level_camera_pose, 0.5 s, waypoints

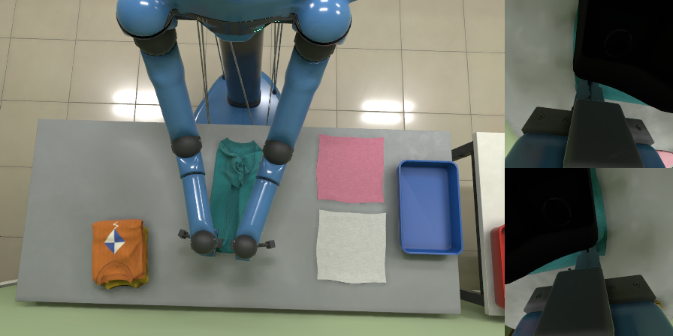R -136 1436 -25, 3 100 0, -12 0 -99, 3. L -23 1435 -39, -3 100 -1, 12 2 99, 7. Base. Camera 1452, 1 99 17, 100 -1 0
R466859244503600500488500401003 L494859240497600499512502599007 B500500500

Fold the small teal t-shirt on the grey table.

R466854245503600495487495401001 L494854241496600496512504599002
